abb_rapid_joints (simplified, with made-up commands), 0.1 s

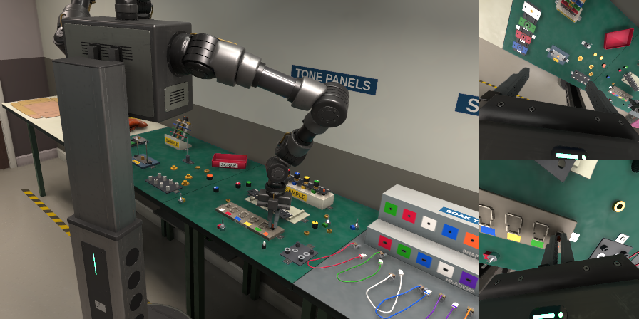R joints 53 67 -120 111 -30 -33 104, 236 -436 40, 0 0 -100, 25 -97 0, 8. L joints 131 35 -133 83 -78 35 130, 564 386 521, 0 0 -100, 0 -100 0, 110. Torso joints 931. Base. Camera -901 -885 778, 82 43 -38, 47 -88 3
T_ROB_R: MoveAbsJ [52.8,67.4,-119.7,111.4,-29.7,-32.6,104.4], v10, fine, tool0;
T_ROB_R: g_MoveTo 7.7;
T_ROB_L: MoveAbsJ [131.5,34.6,-133.0,83.4,-77.9,34.7,129.6], v10, fine, tool0;
T_ROB_L: g_MoveTo 110.0;
Set_torso [930.9];
Set_base [0.0,0.0,0.0];

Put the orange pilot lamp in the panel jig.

T_ROB_R: MoveAbsJ [52.8,67.4,-119.7,111.4,-29.6,-32.6,104.3], v10, fine, tool0;
T_ROB_R: g_MoveTo 23.4;
Set_base [-0.1,0.0,0.0];
